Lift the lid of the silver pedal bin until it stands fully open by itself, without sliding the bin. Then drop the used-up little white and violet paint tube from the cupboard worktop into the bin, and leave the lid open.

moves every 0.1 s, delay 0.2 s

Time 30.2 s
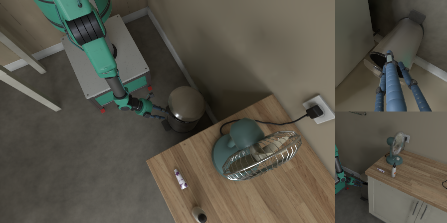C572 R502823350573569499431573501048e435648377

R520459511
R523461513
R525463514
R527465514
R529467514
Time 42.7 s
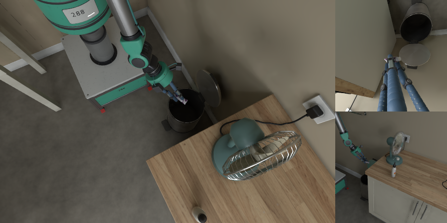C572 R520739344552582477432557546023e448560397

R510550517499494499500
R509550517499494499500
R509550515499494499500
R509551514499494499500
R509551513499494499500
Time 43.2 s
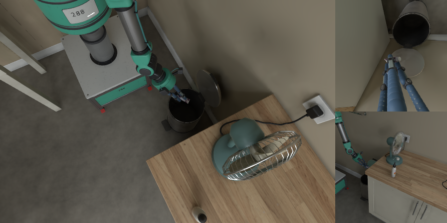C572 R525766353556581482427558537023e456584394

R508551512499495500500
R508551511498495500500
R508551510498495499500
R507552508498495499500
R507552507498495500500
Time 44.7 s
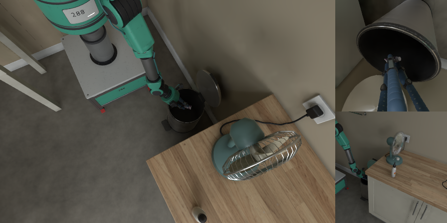C572 R534833364559580489421560515023e463652396

hold
hold
R500499500500500500527
R500499500
hold
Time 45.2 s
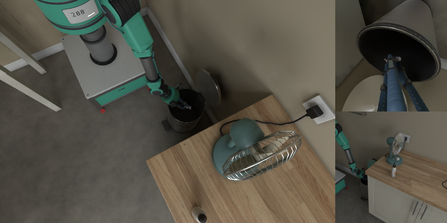C572 R534833364559580489422560515023e463651396

hold
hold
hold
hold
hold
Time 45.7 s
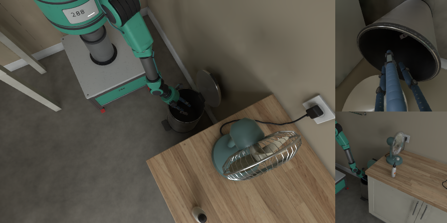C572 R534833364559580489421560515050e463651396

R499495500
R497487500
R495476501500500500526
R492468503
R492460502500500500540
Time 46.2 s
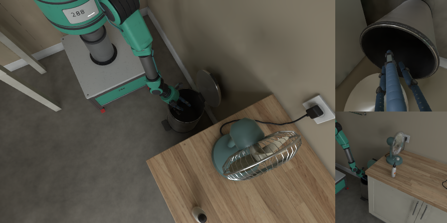C572 R533827364559580489422560515050e462646397

R491456502500500500540
R491454502500500500540
R490453503500500500540
R491456503500500500537
R492460502
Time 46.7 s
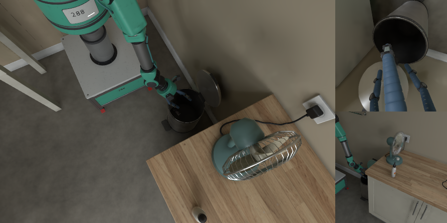C572 R528804365559580488422560515104e458622399

R494468502501499500500
R495477502
R497486501
Re526483475
Re527488475
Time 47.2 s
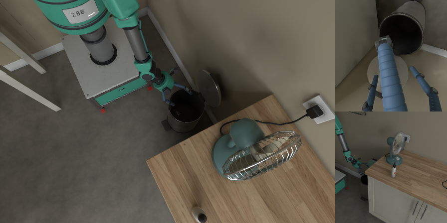C572 R525788366559580489422560515128e454607400

Re526489475
hold
hold
hold
hold
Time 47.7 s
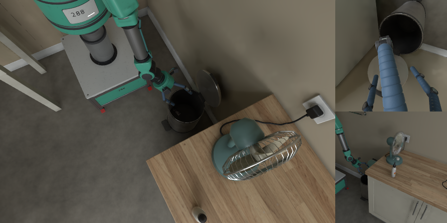C572 R525788366559580489422560515128e454607400

hold
hold
hold
hold
hold
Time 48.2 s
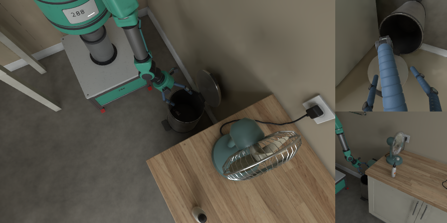C572 R525788366559580489422560515128e454607400

done
